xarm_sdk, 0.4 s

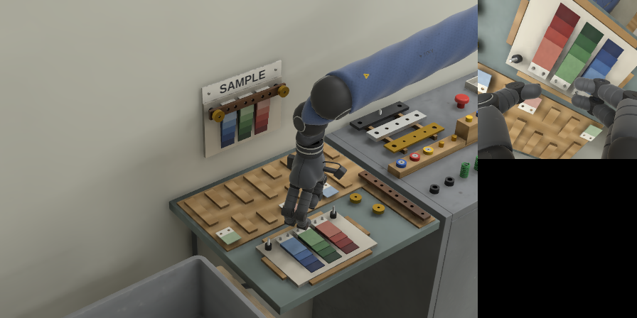R 640 -41 60, -1 0 -100, -35 94 0, 47, tips 0 -36 159, 15 34 160, -15 34 161. Base. Camera -318 1038 1225, 61 -55 -57, -67 -74 0
arm.set_servo_cartesian([639.9, -41.5, 59.5, 179.9, -0.5, -159.3])
arm.set_gripper_position(264)
arm.move_thumb(0.0, -35.7, 158.7)
arm.move_index(15.2, 34.3, 160.4)
arm.move_middle(-15.2, 34.1, 160.7)
base.move(0.0, 0.0, 0.0)

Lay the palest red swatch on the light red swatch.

arm.set_servo_cartesian([688.7, -61.8, 55.9, 180.1, -0.1, -127.2])
arm.set_gripper_position(265)
arm.move_thumb(0.0, -36.1, 158.7)
arm.move_index(15.2, 34.4, 160.3)
arm.move_middle(-15.2, 34.2, 160.6)
base.move(-0.1, 0.0, 0.0)
